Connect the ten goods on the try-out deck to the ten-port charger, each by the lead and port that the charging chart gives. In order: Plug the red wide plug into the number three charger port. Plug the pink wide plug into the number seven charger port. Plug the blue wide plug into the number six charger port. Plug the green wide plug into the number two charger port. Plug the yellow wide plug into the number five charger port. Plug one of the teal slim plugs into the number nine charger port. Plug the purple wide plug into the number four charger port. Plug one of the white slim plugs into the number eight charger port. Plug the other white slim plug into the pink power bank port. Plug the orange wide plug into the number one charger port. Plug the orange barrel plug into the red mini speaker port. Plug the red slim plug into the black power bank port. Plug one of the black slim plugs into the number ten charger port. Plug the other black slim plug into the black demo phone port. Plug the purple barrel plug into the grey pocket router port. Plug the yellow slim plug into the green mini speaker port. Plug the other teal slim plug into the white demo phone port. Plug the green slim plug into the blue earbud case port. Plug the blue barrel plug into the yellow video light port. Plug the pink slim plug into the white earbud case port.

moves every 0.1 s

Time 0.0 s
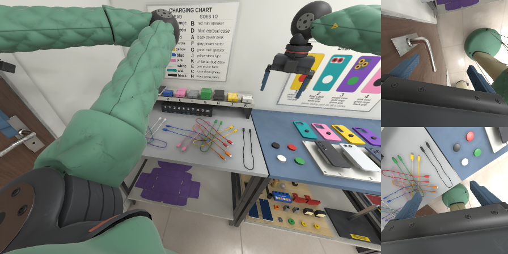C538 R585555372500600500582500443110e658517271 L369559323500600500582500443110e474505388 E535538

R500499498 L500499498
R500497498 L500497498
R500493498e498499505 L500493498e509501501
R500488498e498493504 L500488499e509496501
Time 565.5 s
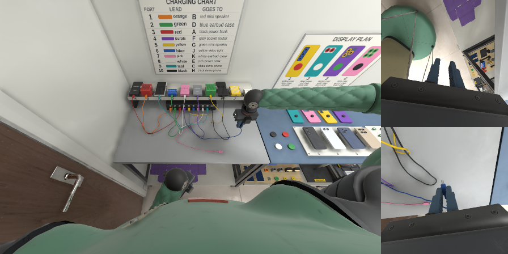C554 R571658367499600503600501506009e676559312 L497687288522597508563480575021e428676179 E491554

R513485539498505499500
R506488529499503500500
R503492515
hold
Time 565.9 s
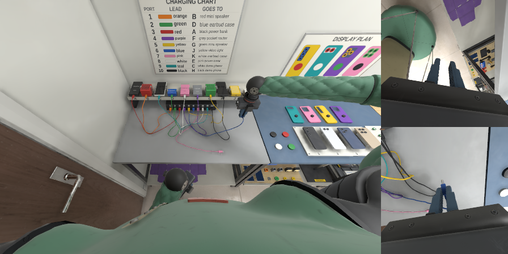C555 R575653380499600501600501501009e674558314 L497687287522597508563480575021e428676179 E491554

hold
hold
hold
hold
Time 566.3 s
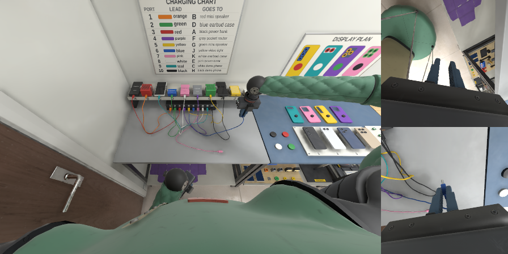C554 R575653380499600501600501501009e674558314 L497687287522597508563480575021e428676179 E491554

R498499499
R497499499
hold
hold
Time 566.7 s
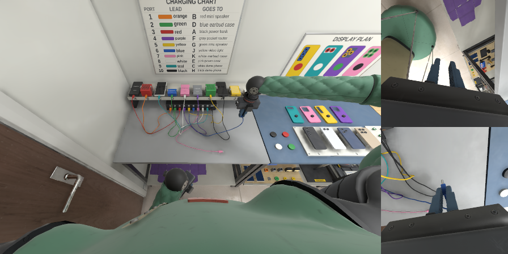C554 R575653380499600501600501501009e674558314 L497687287522597508563480575021e428676179 E491554

hold
hold
R500495516
R502492532503500500500e491497514
R501493532516501499500e499497502
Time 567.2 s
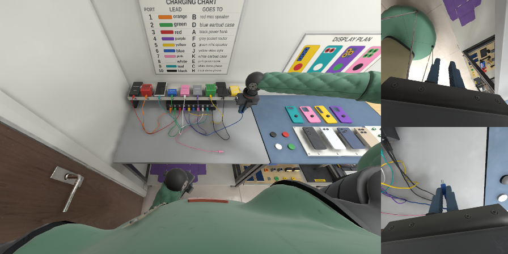C554 R575652389500600505600500501009e672558317 L497688287522597508563480575021e428676179 E491554

R501495523529501499500e509502485
R500495523529500500500e508506486
R500495531522499501500e500503499
R499499541513499500500
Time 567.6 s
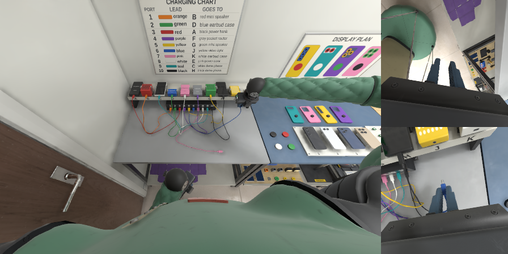C554 R576651402499592539600500501009e674558314 L497687288522597508563480575021e428676179 E491554

R499502547
R499503539
R500501529
R500499513
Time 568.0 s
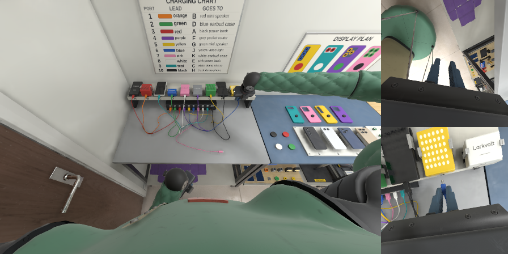C555 R576652417500591541600500501009e670559321 L498687287522597508563480575021e429676178 E491554

R500497503
hold
hold
hold
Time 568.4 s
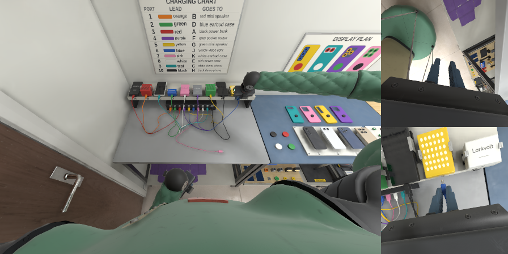C554 R576652417500591541600500501009e669559322 L497687287522597508563480575021e428676179 E491554

R498500504500501500500
R498499508
R498498508
R499498506500500500500
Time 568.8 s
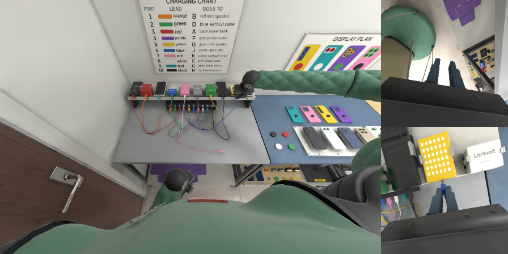C555 R576652420500591541600500500009e668560323 L497687287522597508563480575021e428676179 E491554

R499498504
hold
hold
R499498505
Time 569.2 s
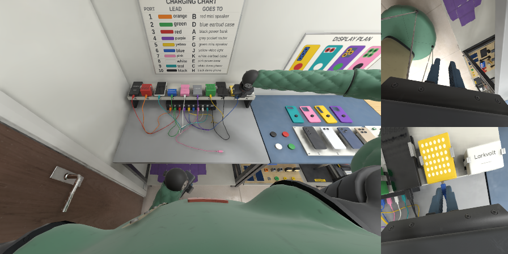C554 R576652421500591540600500500009e668560324 L497687288522597508563480575021e428676179 E491554

R499498508e496497506
R499498510
R499498510
hold
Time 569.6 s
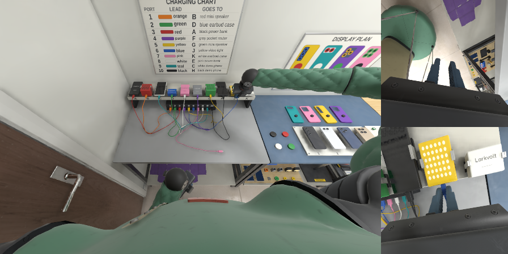C554 R575653423500592539600500500009e667559326 L497687288522597508563480575021e428676180 E491554

hold
R499498504
R499498501
R499498500
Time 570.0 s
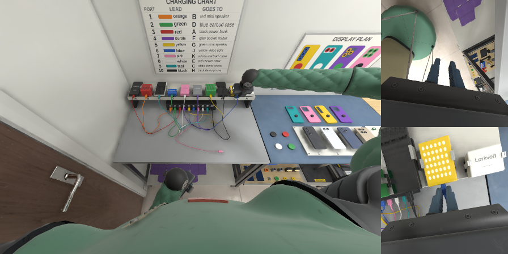C554 R576653422500592540600500500009e667559326 L497687288522597508563480575021e429676180 E491554

hold
hold
R499498500501500500510
hold
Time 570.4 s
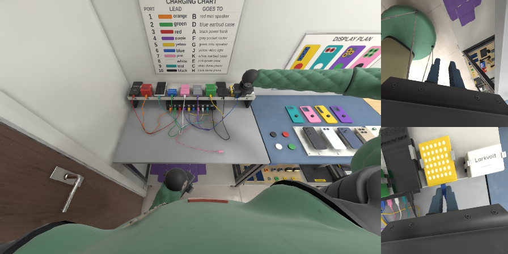C554 R576653422500591541600500500012e667559325 L497687287522597508563480575021e428676179 E491554

hold
hold
R500496496
R499488486
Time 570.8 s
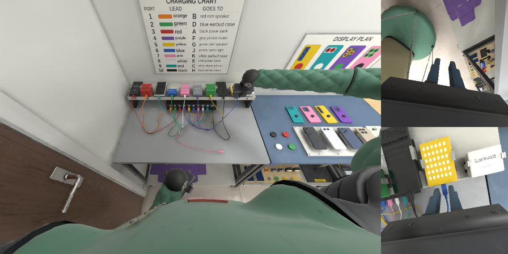C555 R576652421500591541600500500019e667559324 L498687287522597508563480575021e428676178 E491554

R499481473500501500500
R498485457500506500500
R495494446500513500505
R488505445500519500500e501505497
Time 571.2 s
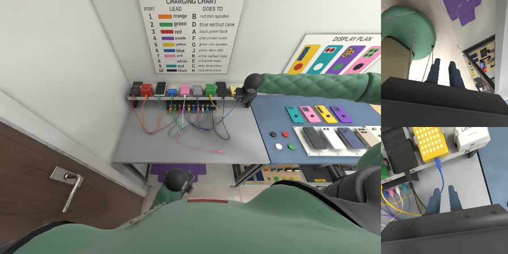C554 R574648403505591541599501487024e672558317 L497687287522597508563480575021e428676179 E491554

R481511447500524500500e494507509
R475515449500527500500
R473517449499529500500
R473516450499530500500
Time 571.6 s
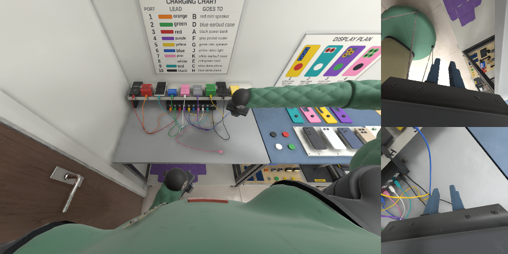C554 R565655381520591535586501449024e668564323 L498687288522597508563480575021e429676179 E491554

R471517449499532500500e472523532
R472516450500532499500
R472516450500531499500
R471517449500530500500
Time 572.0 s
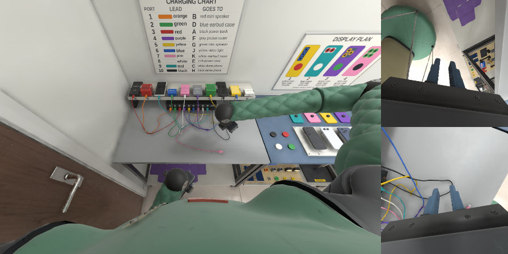C554 R554662360534591523554501416024e656575335 L498687287522597508563480575021e429676179 E491554

R473516452500528500500e470532520
R480513464499520500500
R487508478499511500500
R491505484500507500500
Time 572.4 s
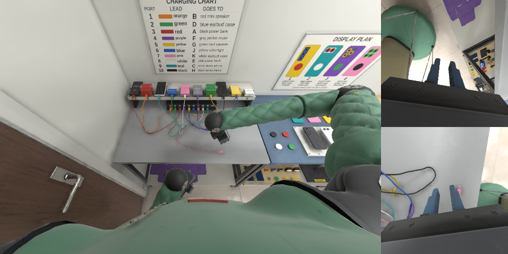C555 R546667347539591513531500405024e647586341 L498687287522597508563480575021e429676179 E491554

R491505484500507500500
R491505485500507500500e494518498
R491506485500506500500e497533487
R492510486500506500500e499546477
